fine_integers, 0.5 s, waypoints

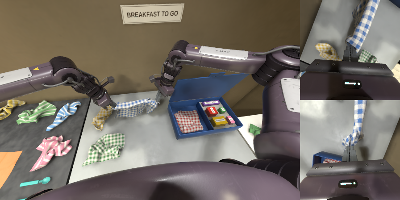R 490 -108 197, -10 29 -95, 95 32 0, 2. L 484 145 197, 12 -29 -95, -91 -41 1, 2. Base. Head -8 52. Camera 131 -10 666, 61 -9 -79, -14 -99 0
49021,-10789,19738,-16781,-23345,-2673,204,48398,14466,19697,24607,-15921,3938,203,0,0,0,-1392,9057

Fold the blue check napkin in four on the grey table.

46273,-11252,25414,-17958,-21654,-3629,0,45766,14965,25448,22487,-17531,4454,379,-15,1,3,-1393,9050
